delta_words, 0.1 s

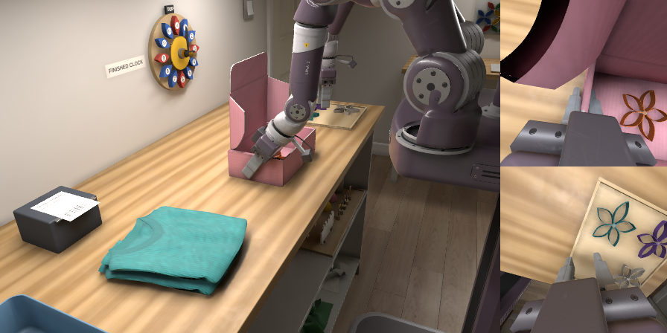R 238 412 1347, -1 100 0, -9 0 100, 39. L -14 462 939, -54 82 22, 45 6 89, 15. Base. Camera 492, -1 43 90, 100 3 0

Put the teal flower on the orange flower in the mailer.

R left 3 down 4 away 18 tipaway 0 L left 1 down 3 tipleft 1 close 3 B500500500
